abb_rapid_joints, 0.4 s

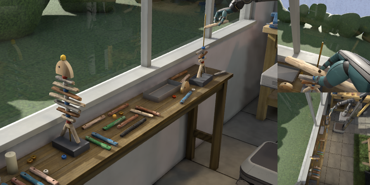R joints 13 -9 42 104 0 36 54, 447 263 386, 11 52 -85, 98 -21 0, 10, tips 13 23 104, 13 53 105, 6 37 55. Torso joints 518. Base. Camera -591 2238 957, 58 -70 -42, -77 -64 0
MoveAbsJ [13.1,-9.3,42.3,103.6,0.1,36.5,54.4], vmax, fine, tool0;
g_MoveTo 10.0;
Set_thumb [13.2,22.5,104.4];
Set_index [12.9,53.4,105.4];
Set_middle [5.8,36.9,55.3];
Set_torso [518.1];
Set_base [0.0,0.0,0.0];

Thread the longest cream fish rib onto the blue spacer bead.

MoveAbsJ [9.1,9.6,41.1,76.9,1.1,48.8,36.0], vmax, fine, tool0;
g_MoveTo 0.0;
Set_thumb [13.9,34.1,101.4];
Set_index [14.8,42.5,102.3];
Set_middle [5.8,37.9,53.8];
